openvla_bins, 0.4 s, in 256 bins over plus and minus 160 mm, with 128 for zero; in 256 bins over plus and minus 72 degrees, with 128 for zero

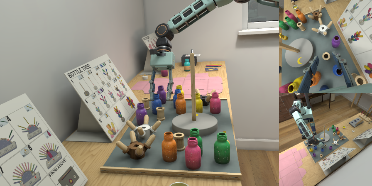R 87 11 1187, -8 97 -21, -95 -1 33, 56. Base. Camera 458, -8 -96 -28

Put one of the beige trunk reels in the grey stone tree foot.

128 144 129 128 128 128 103 128 128 128
